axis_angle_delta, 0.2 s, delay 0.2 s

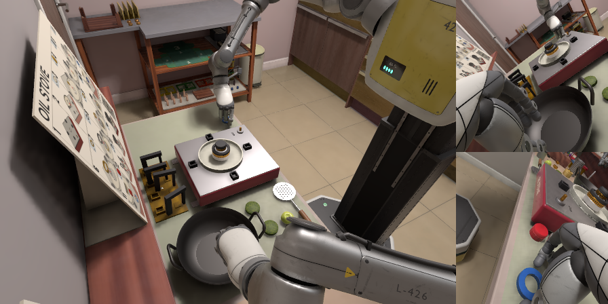R 393 -470 5, -1 -1 -100, 26 96 -1, 32, tips 14 17 124, 16 84 124, 7 47 80, -11 43 71. L 666 140 158, 0 -20 -98, 1 98 -20, 26, tips 15 -30 134, 25 -71 135, 7 -72 135, -11 -43 71. Base. Camera 799 350 699, -32 -64 -69, -90 44 1

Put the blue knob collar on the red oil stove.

right position: 0.0 0.0 -0.2; rotation: -0.77 -0.58 -0.26 0.2; gripper: 2.7; thumb: 0.1 0.4 -0.2; index: 0.1 -0.5 -0.1; middle: 0.0 0.0 0.0; ring: 0.0 0.0 0.0
left position: 0.0 0.0 0.0; gripper: 2.6; thumb: 0.0 0.0 0.0; index: 0.0 0.0 0.0; middle: 0.0 0.0 0.0; ring: 0.0 0.0 0.0
base: 0.0 0.0 0.0
